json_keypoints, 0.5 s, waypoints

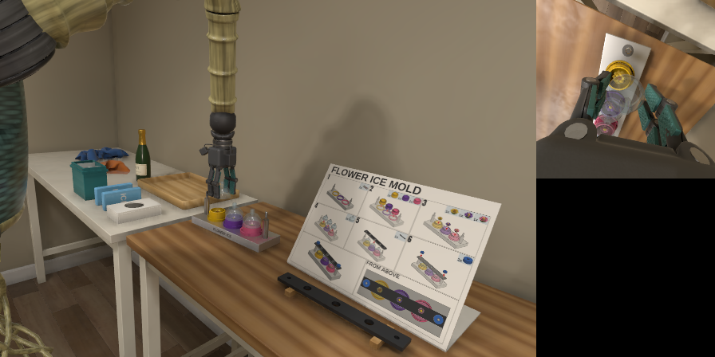R 728 -135 125, 1 0 -100, 98 -22 1, 56. Base. Camera -172 -770 451, 86 44 -25, 47 -88 6
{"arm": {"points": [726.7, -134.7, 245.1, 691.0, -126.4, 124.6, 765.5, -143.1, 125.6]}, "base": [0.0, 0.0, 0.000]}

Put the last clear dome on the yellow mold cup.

{"arm": {"points": [712.2, -126.3, 227.7, 679.1, -118.6, 107.3, 748.7, -134.0, 108.2]}, "base": [0.2, 0.0, 0.001]}
